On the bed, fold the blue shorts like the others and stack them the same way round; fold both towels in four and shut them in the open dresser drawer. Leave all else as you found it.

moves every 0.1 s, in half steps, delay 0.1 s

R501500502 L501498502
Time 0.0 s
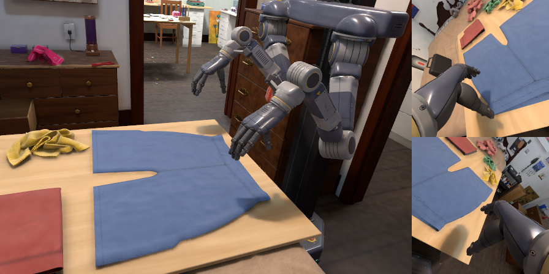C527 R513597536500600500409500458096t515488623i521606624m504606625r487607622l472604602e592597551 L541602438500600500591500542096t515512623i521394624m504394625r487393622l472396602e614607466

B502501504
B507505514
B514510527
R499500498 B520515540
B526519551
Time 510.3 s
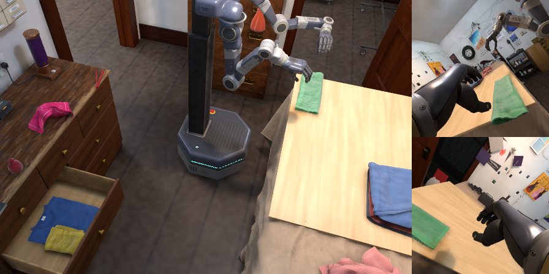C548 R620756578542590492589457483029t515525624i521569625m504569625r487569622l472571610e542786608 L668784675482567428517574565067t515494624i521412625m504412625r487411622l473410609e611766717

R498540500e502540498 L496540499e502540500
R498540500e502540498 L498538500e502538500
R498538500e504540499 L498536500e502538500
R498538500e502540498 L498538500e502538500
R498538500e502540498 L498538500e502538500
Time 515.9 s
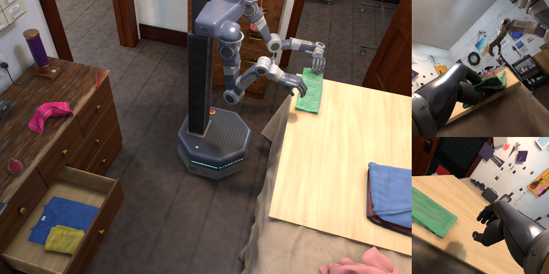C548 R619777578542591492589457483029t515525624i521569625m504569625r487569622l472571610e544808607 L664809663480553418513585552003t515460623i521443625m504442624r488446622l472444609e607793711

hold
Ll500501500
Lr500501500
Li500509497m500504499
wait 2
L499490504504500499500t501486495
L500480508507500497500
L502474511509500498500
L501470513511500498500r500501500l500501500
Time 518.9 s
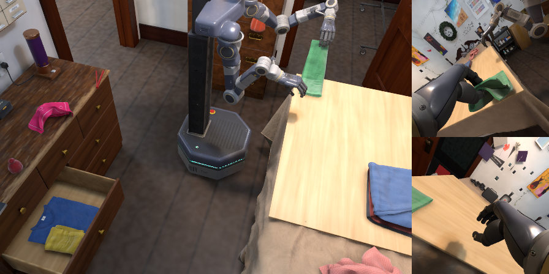C548 R619777578542591492589458483029t515525624i521569625m504569625r487569622l472571610e544808607 L669772680490590459522543588002t515461624i520444625m504443625r488450622l472448609e619775734

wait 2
L498496502
L499488506502500500500e504488511
L501478513504500499500e508476522
L501476515e509472522
L500476510502500498500e506476518
R498500500 L500478508504500499500e507476514
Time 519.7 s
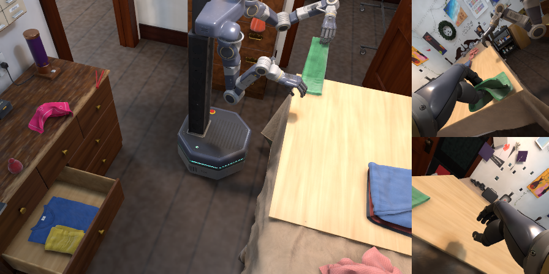C548 R619777578542590492589457483029t515525624i521569625m504569625r487569622l472571610e545808607 L669768683490591461522541589002t515461624i520444625m504443625r488450622l472448609e620770739

L499480506e506478511
L498486502504500499500e504482511
L498492500504500499500e504484511
L497498493506500499500e505486507
L493504484509500498500e503490503
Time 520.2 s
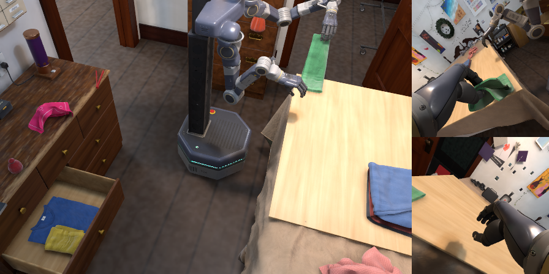C548 R620777578542591492589458483029t515525624i521569625m504569625r487569622l472571610e544808607 L670764684491593464523537590002t515461624i520445625m504444625r488450622l472448609e621765742

L488514471509502496500e503498497
L486520460509502496500
L485524454511502498500
L486526452511502498500
L484528452511502496500
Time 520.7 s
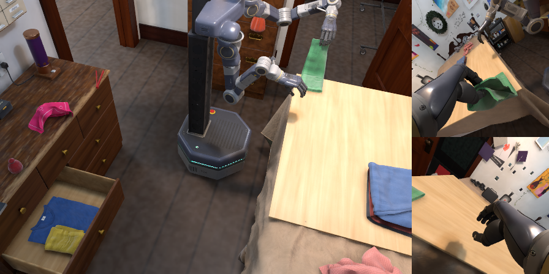C548 R619777578542591492589457483029t515525624i521569625m504569625r487569622l472571610e544808607 L667770675492596474525527593002t515461624i520445625m504444625r488450622l472448609e622766739

L483528453513502495500
L483530453513504495500
L485532454513504495500
L485532454515504495500
L485532454513504495500e511496478
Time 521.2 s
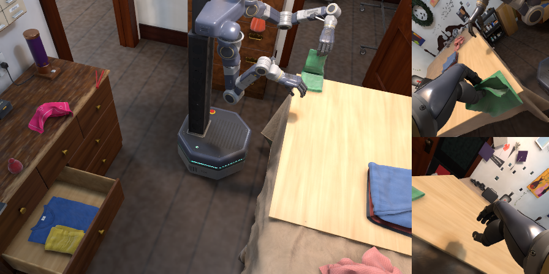C548 R619777578542591492589457483029t515525624i521569625m504569625r487569622l472571610e544808607 L663779662496599486529514595002t515461624i520445625m504444624r488450622l472448609e624768732

L486532458513504497500e510496480
L488530463513504497500e509496477
L489528467511504494500
L488528469511504494500
L488528471511504496500
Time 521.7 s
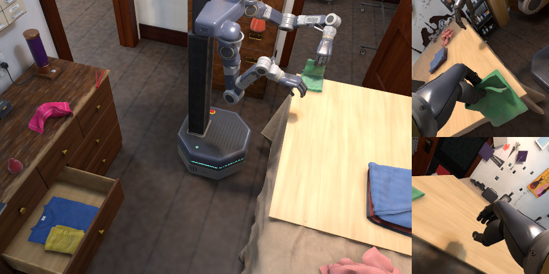C548 R620777578542591492589457483029t515525624i521569625m504569625r487569622l472571610e544808607 L661788652500600499533501594002t516461624i520445625m504444624r488450622l472448609e626767726

L491524474511504496500
L493524476509504496500
L492522478509504496500
L492520482509504496500
L493516486507504495500
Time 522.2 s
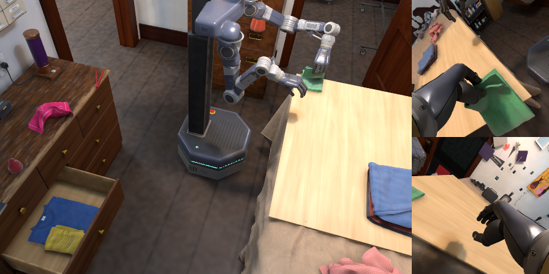C548 R619777578542591492589458483029t515525624i521569625m504569625r487569622l472571610e544808607 L659795645503600509536490593002t516461624i520445625m504444624r488450622l472448609e627767721

L496510491
hold
hold
L498498502
hold
hold
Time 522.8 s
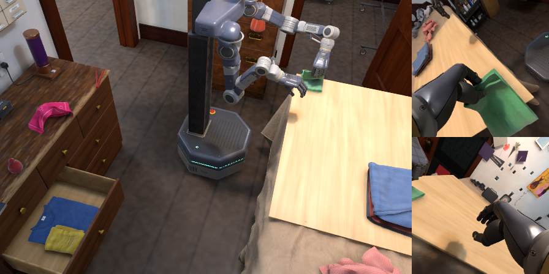C548 R619777578542591492589457483029t515525624i521569625m504569625r487569622l472571610e544808607 L658797644505599511537488592002t516461624i520445625m504444624r488450622l472448609e627767720

L497502495504502499500
L494506491507504497500
L493510486509506496500
L492512482511506494500
L492514482514508493500
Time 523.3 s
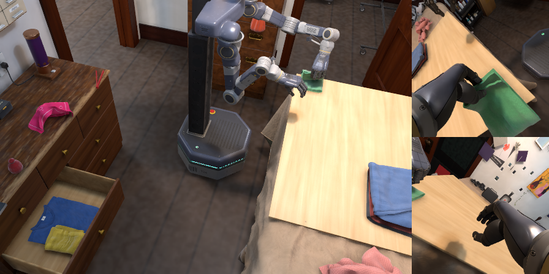C548 R619777578542591492589457483029t515525624i521569625m504569625r487569622l472571610e544808607 L657799641508598518540480589002t516461624i520445625m504444624r488450622l472448609e629765716

L490518481516508493500
L492520482516508493500
L492518482514508493500
L493518486512508492500
L494518489512508492500
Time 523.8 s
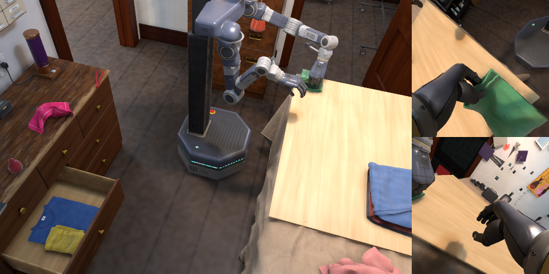C548 R619777578542591492589457483029t515525624i521569625m504569625r487569622l472571610e544808607 L656804636516594530545465582002t516461624i520445625m504444624r488450622l472448609e630763708

L496514491509508494500
L495510493507506495500
hold
L498500502
hold
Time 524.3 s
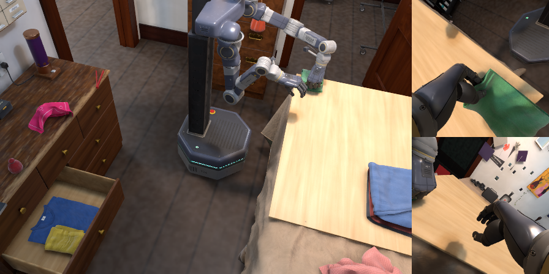C548 R619777578542591492589457483029t515525624i521569625m504569625r487569622l472571610e544808607 L655807635521591535547459578002t516461624i520445625m504444624r488450622l472448609e630762705

hold
L500498500
Lt501488496i500506498m500502500r500497500l500497500
L500496498t500499499i500498500m500497501r500492500l500492500
L501496496t499505500i501495500m500495501r500490500l500493500
L499496494500498500500t499511500i500489500m500490500r500487500l499489500
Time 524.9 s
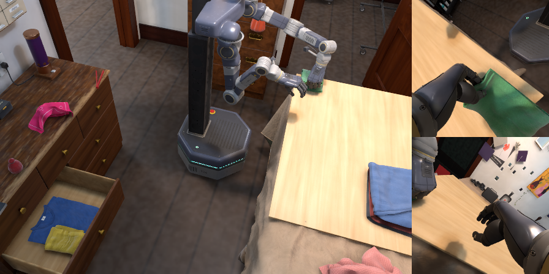C548 R619777578542591492589457483029t515525624i521569625m504569625r487569622l472571610e544808607 L656806635521591535547460578004t516462624i521443625m504442625r488444622l472442609e630762704

L497496493498498502500t499507500i500494500m500496500r500495500l500495500
L497496493496498501500t500510500i500491500m500492500r500492500l500491500e502496500
L497496493496498501500t500504500i500497500m500497500r500496500e502496500
L497494493495498503500t500507500i500494500m500493500r500492500l500491500e500498498
L497496493495498503500t500503500i500497500m500496500r500496500l500495500
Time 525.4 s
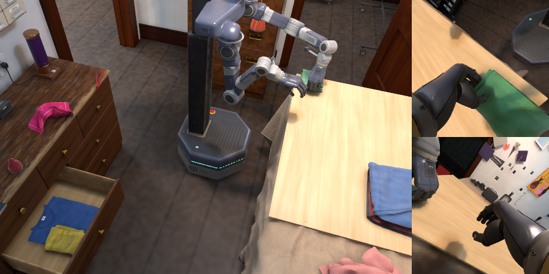C548 R619777578542591492589457483029t515525624i521569625m504569625r487569622l472571610e544808607 L656806632519593533546462580026t515474624i521432625m504433625r488432622l472430609e631761704

L497494493493498503500t500506500i500494500m500493500r500494500l500494500
L497494493493496505500i500496500m500496500
L497490493491494506500t500507500i500494500m500494500r500494500l500494500
L497486495489494506500t500504500m500497500l500496500
L498478498487494505500t500506500i500494500m500494500r500494500l500494500
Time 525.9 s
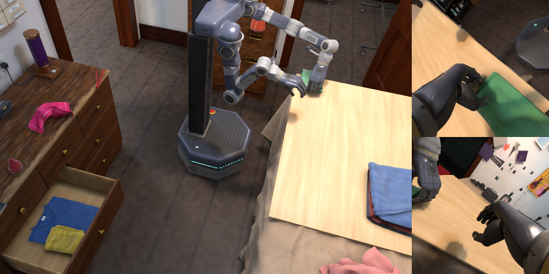C548 R619777578542591492589457483029t515525624i521569625m504569625r487569622l472571610e544808607 L655804630514595527545469584041t515481624i521425625m504425625r487425622l472422609e630762704

L500472502484492507500i500497500m500497500r500497500l500497500
L501466506482490508500t500506500i500494500m500494500r500494500l500494500
L501462513479490510500t500503500i500497500m500497500r500497500l500497500
L501458523478490509500t500506500i500494500m500494500r500494500l501497500
L503456531476488509500t500503500i500497500m500497500r500497500l500498500
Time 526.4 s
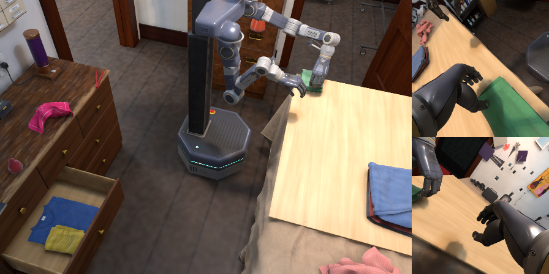C548 R619777578542591492589457483029t515525624i521569625m504569625r487569622l472571610e544808607 L655795631504599510539489591056t515489624i521417625m504417625r487417622l472414609e629765712

L506458538476488509500t501506500i500494500m500494500r500494500l501498500
L506466540478488509500e486518546
L502480527485492505500l500498500
Ll499497499
Lt500501500
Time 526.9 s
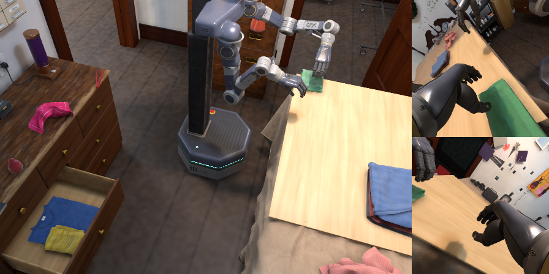C548 R619777578542590492589457483029t515525624i521569625m504569625r487569622l472571610e545808607 L656787639498600491530509595069t515495624i521411625m504411625r487410622l473410609e626770721

hold
hold
hold
L503496517491500504500i500499500l499496499
L509492533482500506500t500501500m500499500r500499500l499495498
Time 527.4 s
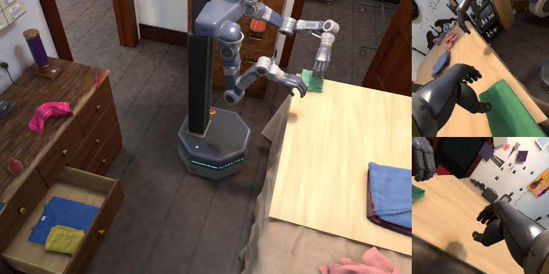C548 R619777578542591492589457483029t515525624i521569625m504569625r487569622l472571610e545808607 L657787639498600491530509595070t515496624i521411625m504411625r487410622l473412609e625770722

L512492539478500508500i500499500
L510494539478500508500t500502500i500499500m500498500r500498500l500497499
L508496539478500508500i500499500
L510498539478500508500i500498500
L510500541478500508500m500499500l500498499
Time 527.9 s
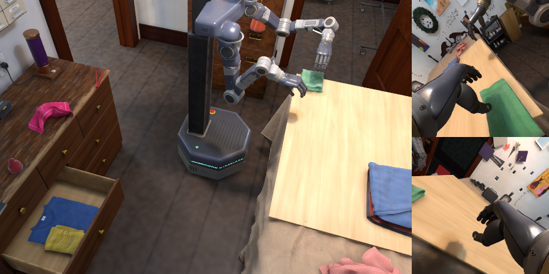C548 R619777578542591492589457483029t515525624i521569625m504569625r487569622l472571610e545808607 L660785648490595470529531591073t515498624i521409625m504409625r487408622l472407608e619777728

L510500541478498508500t500501500r500499500
L510502541478498508500
L511506543480498506500
L512514548482498506500e484510517
L511522552482498506500e484510517
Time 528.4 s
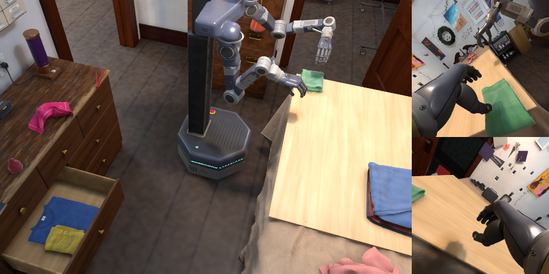C548 R619777578542591492589457483029t515525624i521569625m504569625r487569622l472571610e545808607 L663786660485586451524551582075t515498624i521408625m504408625r487407622l473409608e614782732

L513530552481496504500e483512511
L512536550481496504500
L511542543483498504500
L509544537483498504500
L503542523482498506500
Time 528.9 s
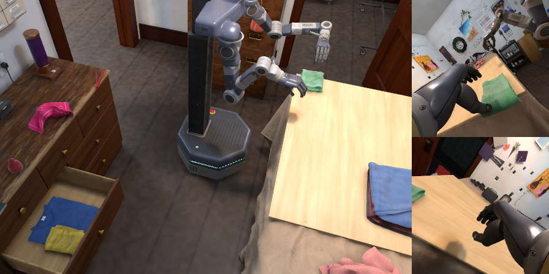C548 R619777578542591492589457483029t515525624i521569625m504569625r487569622l472571610e544808607 L667796672483575436519566572075t515498624i521408625m504408625r487407622l473409608e610785734

L500540510482498506500
L498542502483498504500
L497544495483500503500
L494540489487500503500
L494530482491500502500
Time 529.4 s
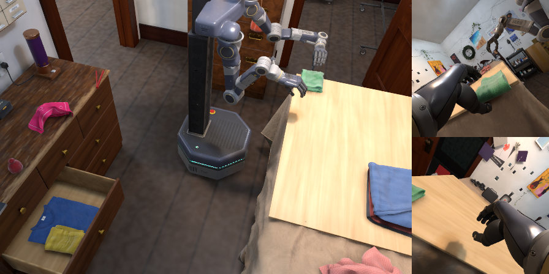C548 R619777578542591492589457483029t515525624i521569625m504569625r487569622l472571610e544808607 L667807674480562424515579560075t515498624i521408625m504408625r487407622l473409608e610787729

L490522471496500501500
L486514458t500499500i500501500m500501500r500501500l499498499
L486506458496500501500
L487498465491500502500t500497500i500503500m500503500r500503500l499500500
L492494478491500502500t500493500m500501500
